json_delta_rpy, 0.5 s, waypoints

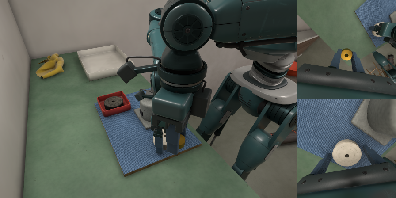R 476 97 28, -2 0 -100, -71 -71 1, 96. L 552 277 217, 0 -1 -100, -78 -63 1, 29. Base. Camera 703 500 489, -33 -76 -56, -91 42 -3

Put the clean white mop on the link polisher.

{"right": {"position": {"x": -0.1, "y": 0.3, "z": 0.0}, "rotation": {"roll": 0.1, "pitch": 0.0, "yaw": 0.0}, "grip": 0.51}, "left": {"position": {"x": 0.0, "y": -0.1, "z": 0.3}, "grip": 0.01}, "base": {"forward": 0.0, "left": -0.2, "turn_left": 0.0}}
